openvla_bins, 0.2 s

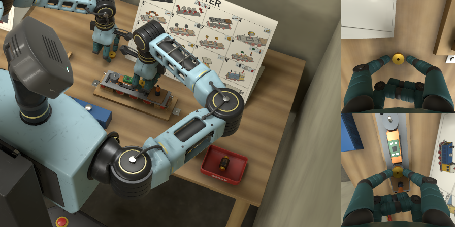R -68 -86 1672, -6 54 84, 48 -73 50, 18, tips 18 -18 130, 19 16 132, -19 -19 81, -19 12 104. L -208 -202 1827, -6 53 84, -36 78 -52, 32, tips 19 24 131, 19 -24 131, -19 19 81, -19 -12 104. Base. Camera 1459, 6 -54 -84

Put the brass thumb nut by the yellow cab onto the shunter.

123 131 127 123 173 198 6 128 128 128 128 128 128 128 128 128 128 128 128 128 128 128 128 128 128 73 128 128 128 128 128 128 128 128 128 128 128 128 128 128 128
